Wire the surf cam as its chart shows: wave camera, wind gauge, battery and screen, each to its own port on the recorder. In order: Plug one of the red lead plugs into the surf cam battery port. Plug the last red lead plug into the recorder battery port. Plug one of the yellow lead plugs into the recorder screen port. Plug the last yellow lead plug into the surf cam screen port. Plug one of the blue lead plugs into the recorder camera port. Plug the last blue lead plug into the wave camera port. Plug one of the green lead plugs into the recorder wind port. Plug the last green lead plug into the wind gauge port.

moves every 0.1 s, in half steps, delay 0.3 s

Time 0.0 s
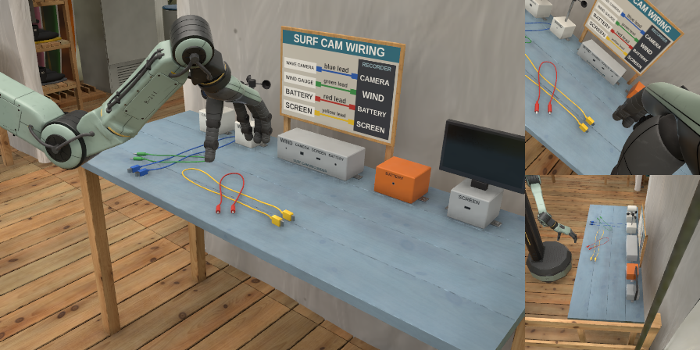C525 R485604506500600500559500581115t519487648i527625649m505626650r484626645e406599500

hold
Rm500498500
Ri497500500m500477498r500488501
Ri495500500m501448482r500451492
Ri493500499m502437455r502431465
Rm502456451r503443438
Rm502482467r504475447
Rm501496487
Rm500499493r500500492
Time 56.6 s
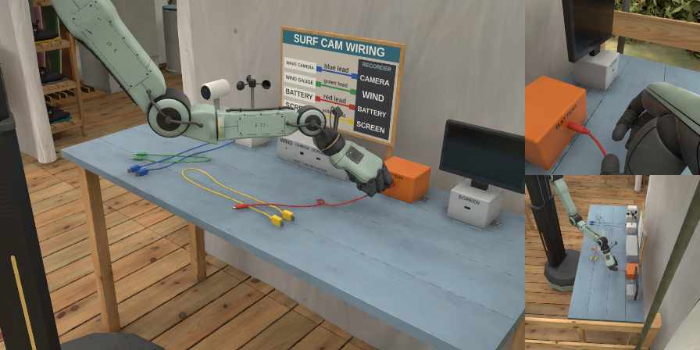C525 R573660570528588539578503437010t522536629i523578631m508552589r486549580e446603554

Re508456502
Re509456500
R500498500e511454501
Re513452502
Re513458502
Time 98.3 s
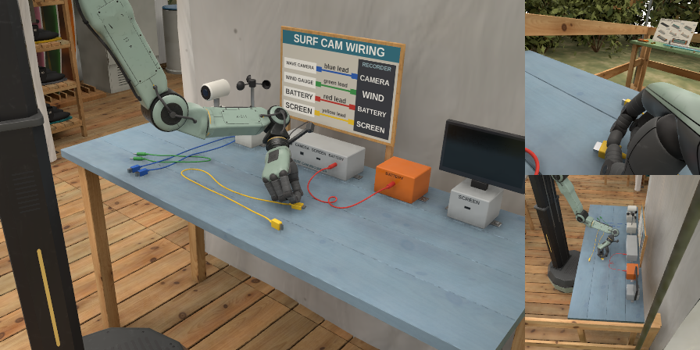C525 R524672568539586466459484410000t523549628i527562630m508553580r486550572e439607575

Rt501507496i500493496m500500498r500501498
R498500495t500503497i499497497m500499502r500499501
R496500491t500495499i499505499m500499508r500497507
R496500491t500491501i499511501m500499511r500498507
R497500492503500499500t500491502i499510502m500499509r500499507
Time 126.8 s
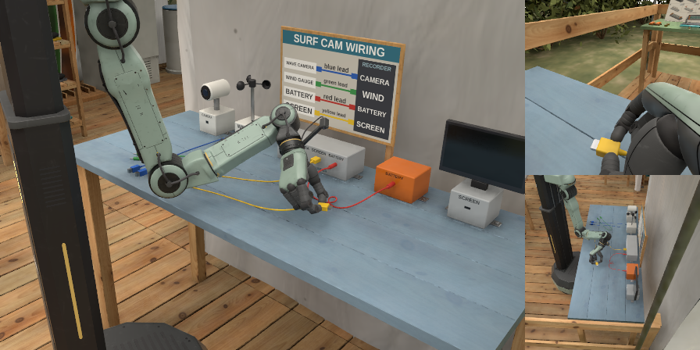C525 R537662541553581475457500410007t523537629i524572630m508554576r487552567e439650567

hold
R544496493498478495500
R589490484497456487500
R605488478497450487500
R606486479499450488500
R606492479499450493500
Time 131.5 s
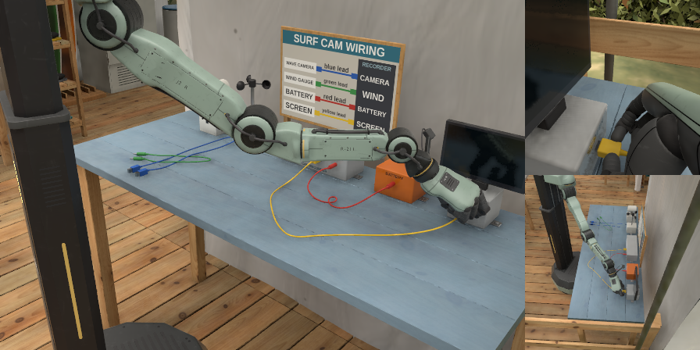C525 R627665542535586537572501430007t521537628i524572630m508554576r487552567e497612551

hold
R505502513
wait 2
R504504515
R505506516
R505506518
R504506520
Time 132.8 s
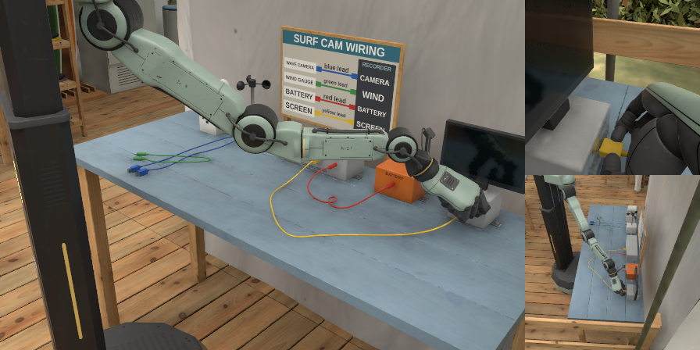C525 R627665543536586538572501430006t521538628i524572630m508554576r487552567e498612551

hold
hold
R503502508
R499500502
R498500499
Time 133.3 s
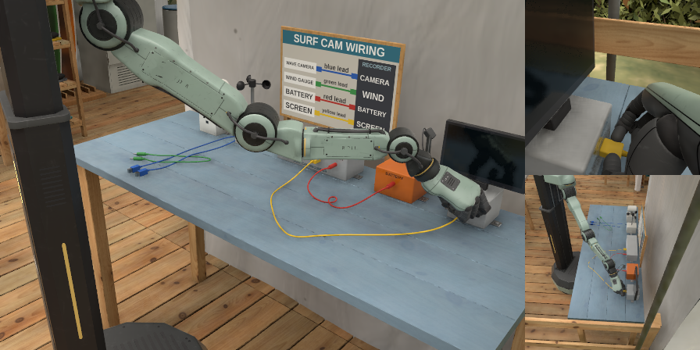C525 R628665543535586538572501430006t521538628i524573630m508554576r487552567e498611551

R498500499
R497500501
R498500499
hold
hold
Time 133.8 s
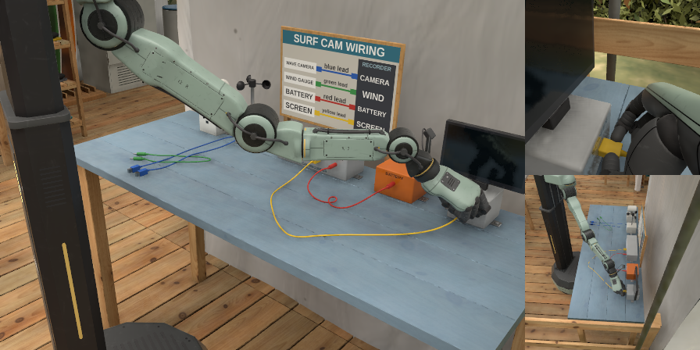C525 R627666543535586538572501431006t522537629i524572630m508554576r487552567e498612551

Rt502512495i502487493
Rt501504499i501495498
Rt500499500i501500500
R499500502i500501500
Rt500499500
Rt500499500i499501500
Rt500497500i500503500
Rt500495500i499506500m500499504r500498503
Rt500497500m500499507r500497507
Rt500500499m500500507r500497508
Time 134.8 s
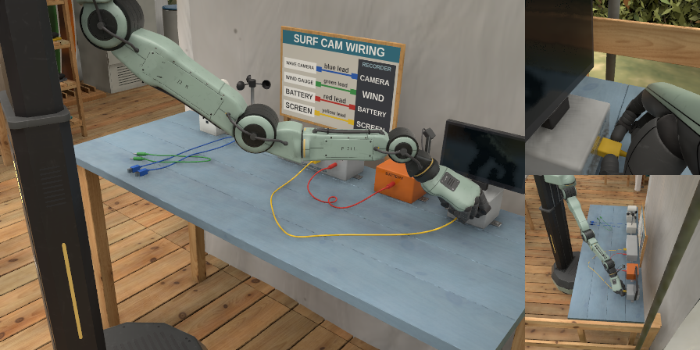C525 R627666543535586538572501431009t523535629i524574631m508554576r487552567e497612551

Rt500502500m500500507r500499507
Rm500500506r500499505
Rm500500505r500500503
Rr500500502
hold
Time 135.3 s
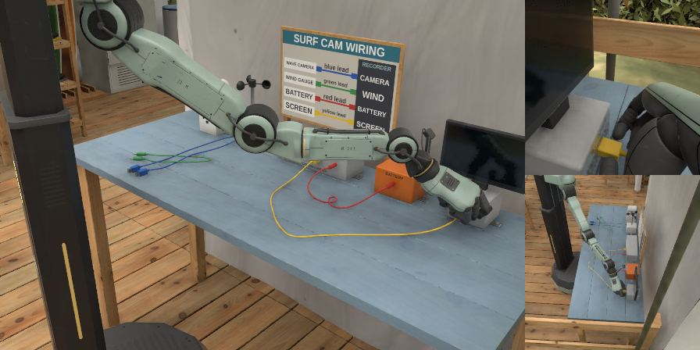C525 R627666543535586538572501431015t523532629i523580631m508553584r487549576e497612551

R498498499t500501500i500498500
R494496495t500505500i501495500
R488494488
R476486477i501495500
R461482471500498500500t499497499i500495500
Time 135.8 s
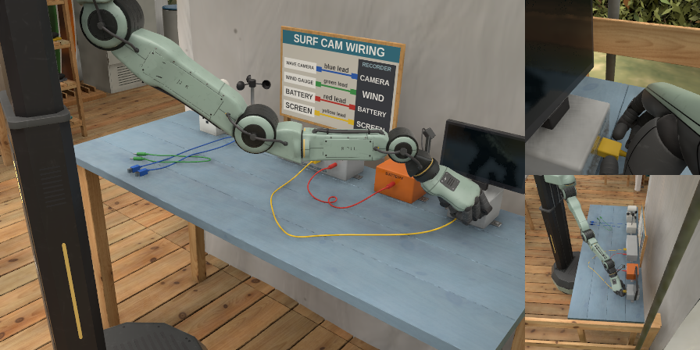C525 R627665543535586538572501431013t523534629i523579631m508553589r487549580e497612551

R445482480501494498500t500503497i501495497m500500499r500500499
R436486495504492497500t501511495i502490495m500500496r500500496
R426492510505490498500t500500501i500500501m499500501r500500501
R418496526505486498500t500500502r500500502
R411500536506482496500i499501502m500500502r500500502
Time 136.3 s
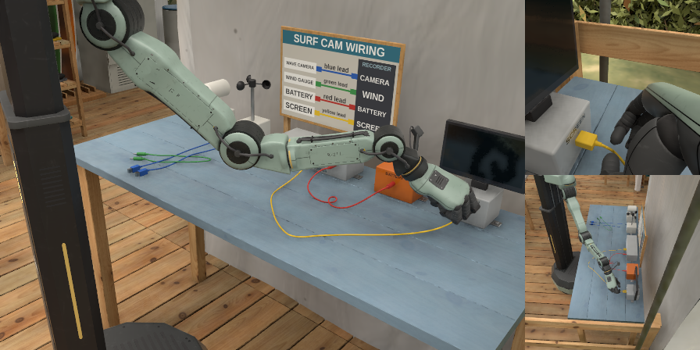C525 R616661537535585539574500432004t522538627i525570629m508553588r487549579e489622548

R400500544506480496500t501507497i501493497m500500497r500500497
R390500550508480497500t500501500i500501500m500499500r500499500
R387500553509478496500t499500501m500500501r500500501
R387502551509476496500t499498502m500500502
R387502551510478498500
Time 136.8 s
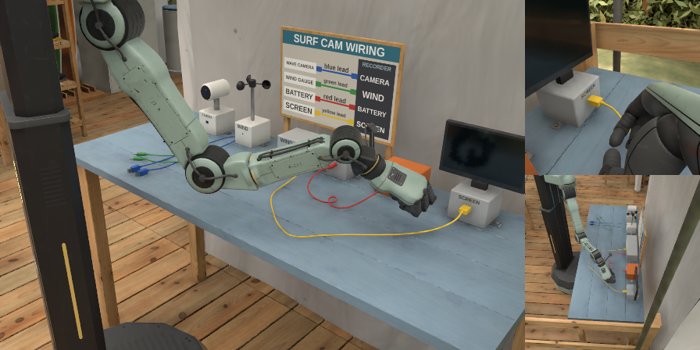C525 R591660547532582547582500443000t523544627i525566629m508553587r487548578e468638550

R387500551510478498500
R387500553510476498500
R388502554512476499500
R389502552512478499500
R387500551510478498500
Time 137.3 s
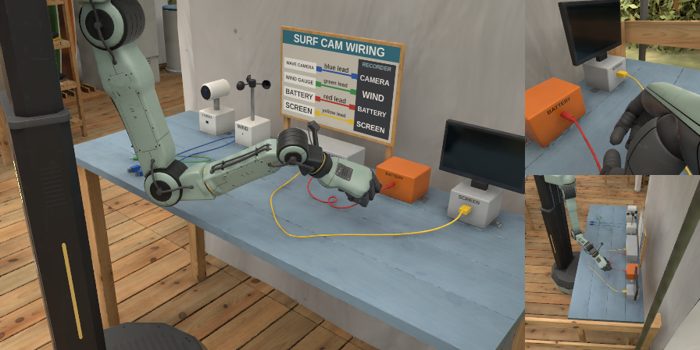C525 R560660561526577558592500460000t522542629i524571630m508552589r487548580e441650555

R387500551510476498500
R389500552509474500500
R395502550506466501500
R402504549504456502500
R407504548501444503500
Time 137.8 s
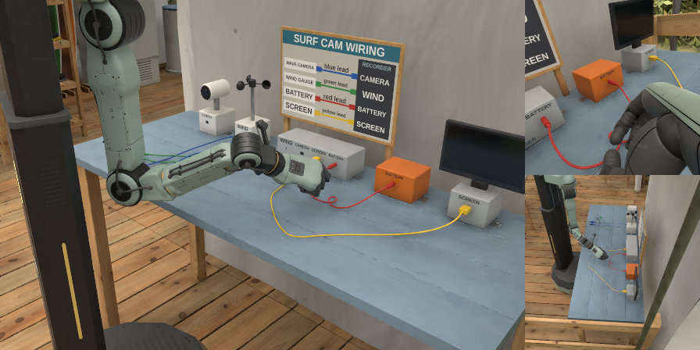C525 R528659576515572568598500480000t522542629i524571630m508552589r487548580e416653562

R412504546499434502500
R415504545497432501500
R421504543497436501500
R451502527499458502500
R485500508
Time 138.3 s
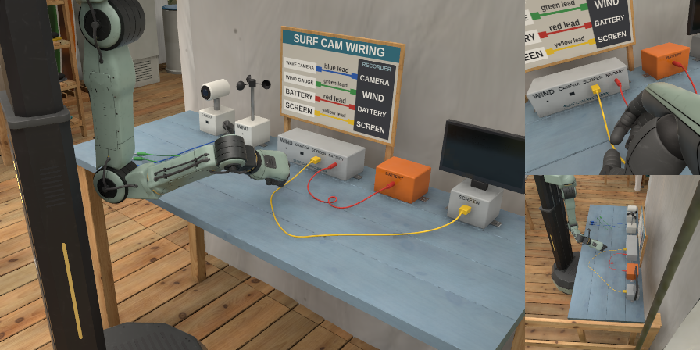C525 R501660589481572567596500527000t522542629i524571630m508552590r487548580e407653565

hold
R500500500500498500500
hold
hold
R500502500
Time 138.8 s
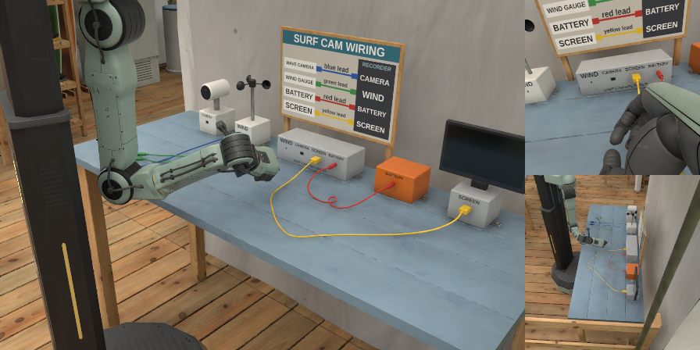C525 R491660593465572560587501549000t522542629i524571630m508552590r487548580e409653563

Re497494501
Re495486502
Re493482501
R500502500e492478503
Re492474503
Re490470502
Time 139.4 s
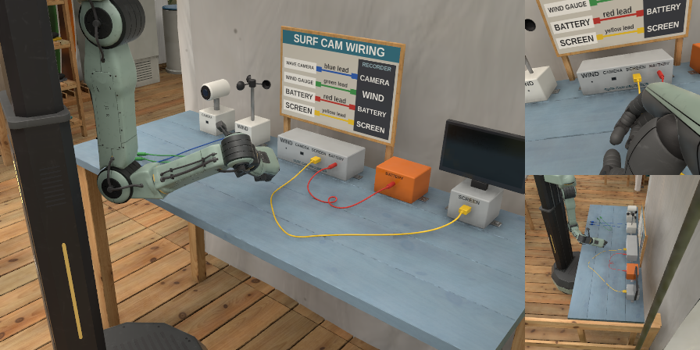C525 R491661593465572560587500550000t522542629i524571630m508552590r487548580e409652563

Re489466504
Re489462504
Re490460502
Re492460503
Re492460503
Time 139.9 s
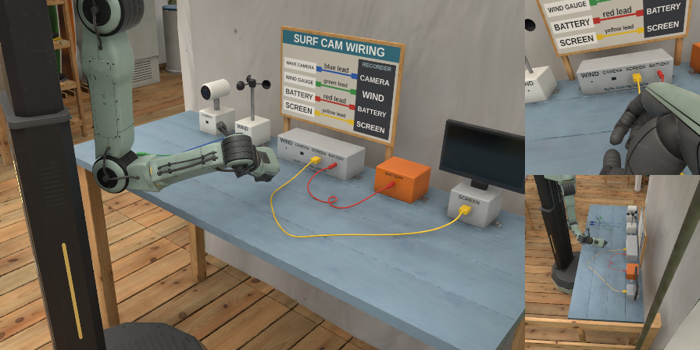C525 R491661593465572560587501550000t522542629i524571630m508552590r487548580e407644564

Re493460501
Re495460502
Re495460502
Re497460501
Re497460501
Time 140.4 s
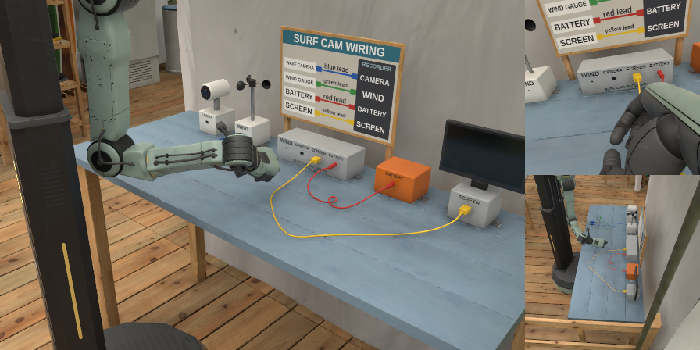C525 R491661593465572560586500550000t522542629i524571630m508552590r487548580e405633565

Re497460501
Re500460500
Re500460500
Re500462500
R500498500e503470499
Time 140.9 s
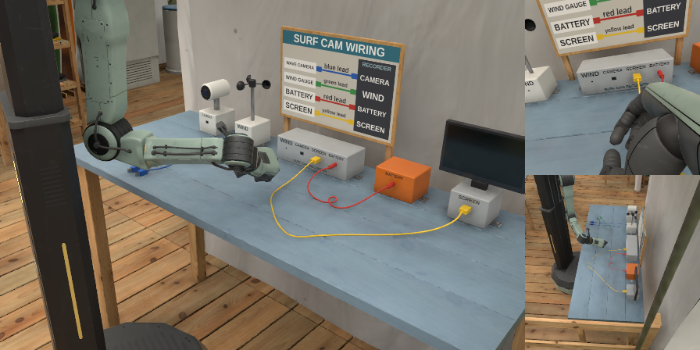C525 R491661593465572560587500550000t522542629i524571630m508552590r487548580e404622565

Re503478499
Re500484500
hold
Re500492500
hold
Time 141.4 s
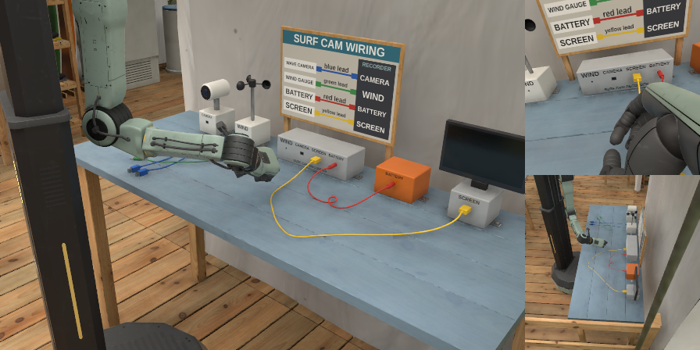C525 R491661593465572560587500550000t522542629i524571630m508552590r487548580e405613565

hold
hold
R494498504500496500500
R462500522500472500500
R430500541499446497500
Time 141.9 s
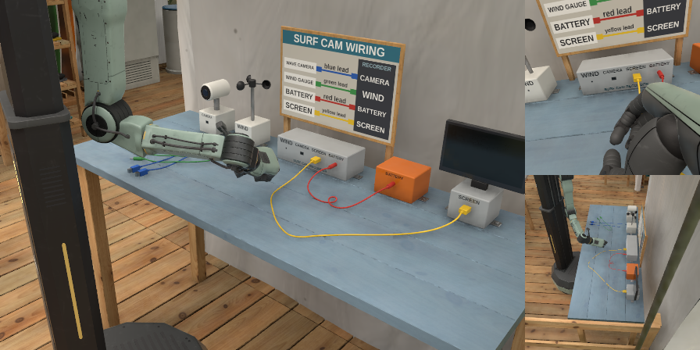C525 R491661593465572560587500550000t522542629i524571630m508552590r487548580e405611565

R414502551497434496500
R410502551497432496500
R412502548497434496500
R417502546499438497500
R420504545501442498500
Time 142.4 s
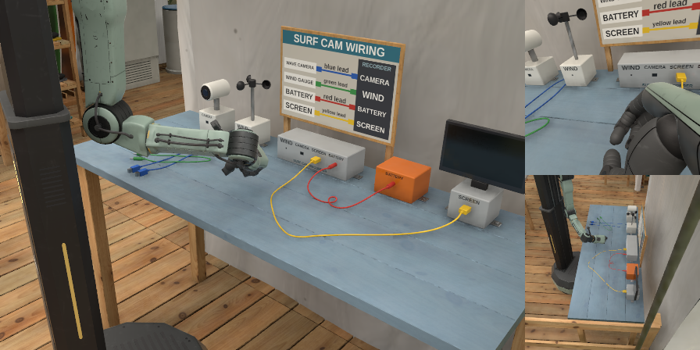C525 R477661600449574544565500576000t522542629i524571630m508552590r487548580e406611563

R423504542501444498500
R424502540501446498500
R428502538501450498500
R430502537502452496500
R432502538504454497500
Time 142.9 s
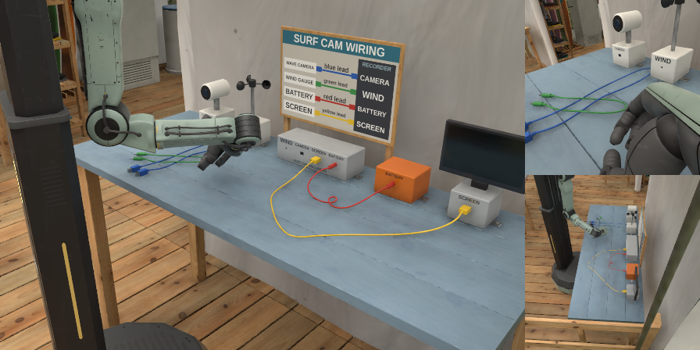C525 R454662611436577507512501599000t522542629i524571630m508552590r487548580e407611560

R433502536503454499500
R433502536503454499500
R431502535503456499500
R431502535503456499500
R435502532504458500500
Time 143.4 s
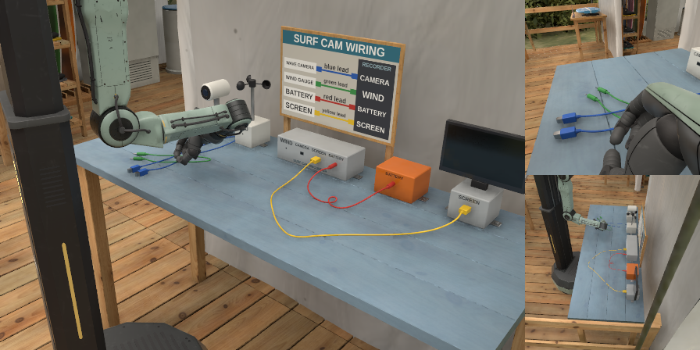C525 R435663620443579478465501594000t522542629i524571630m508552590r487548580e412611558

R446502527504466500500
R459500520503474499500
R479500510502486501500
R495500502
hold
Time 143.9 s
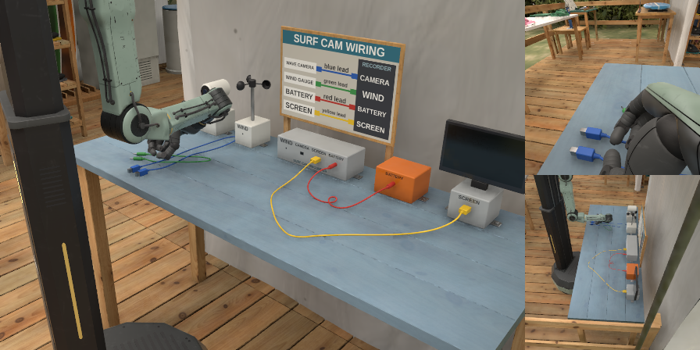C525 R418664628458580458431501572000t522542629i524571630m508552590r487548580e417611563

hold
R490504493498502495500
R481508484496502485500
R473514473495502478500
R470516470493504474500
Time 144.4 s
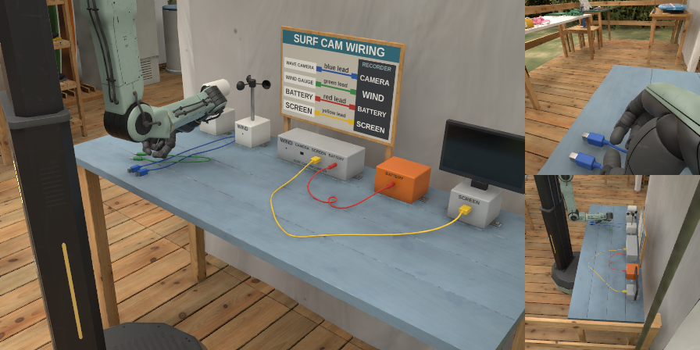C525 R416664629460581456426500568000t522542629i524571630m508552590r487548580e418611565

R475520474493504479500
R484522483496502485500
R493520492
R498514499
R500510500
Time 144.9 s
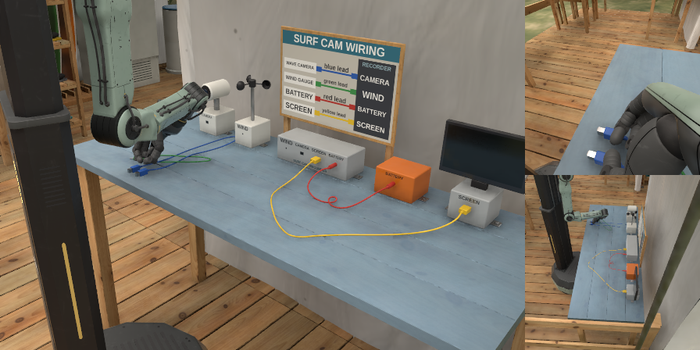C525 R410668623475584453430518569000t522542629i524571630m508552590r487548580e413611555

R501508498
R505508494i499502502
R510508489i498503502
R514506485i498502502
R515506483
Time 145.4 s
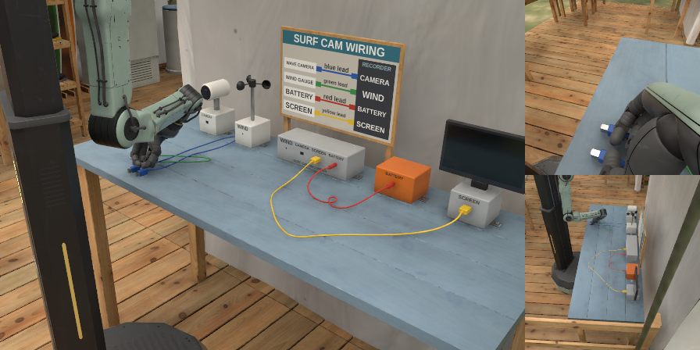C525 R409671622477585453430519569000t522542629i525569629m508552590r487548580e412611553

R512506484i499501502
R512504486
R512504488
R514506489
R512508488496500496500
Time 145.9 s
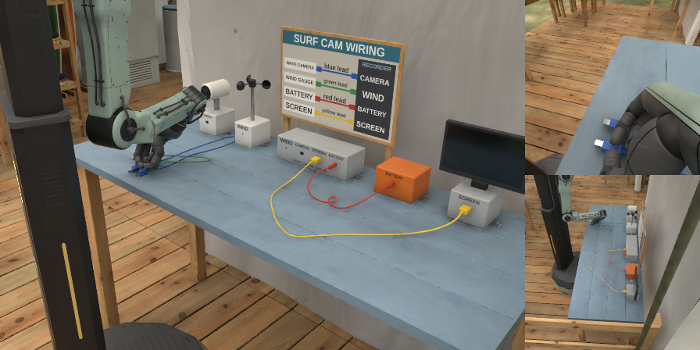C525 R412671619477585453431519569000t522542629i524570630m508552589r487548580e411611552

R510510489492500494500t500502500i500499501
Rt500505500i500495501
Ri500496501
Rt500504500i500496501
Rt500504500i500497501
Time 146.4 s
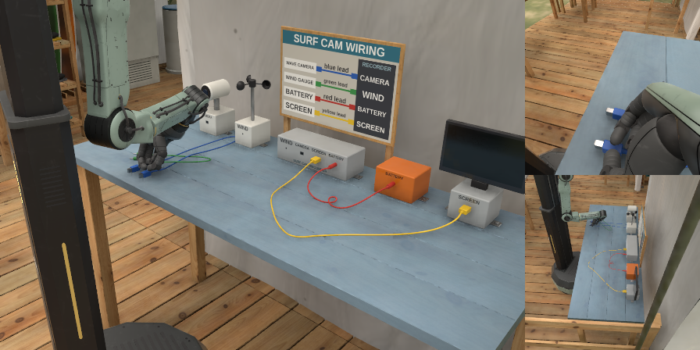C525 R414671617479585451431522569000t522543629i524570630m508552589r487548580e411611552

Rt500499500i500501501
Rt501504498i501497499m500500499r500500499
Rt501508496i501493497m500500496r500500496
Rt501511494i501491496
Rm500500496r500500496
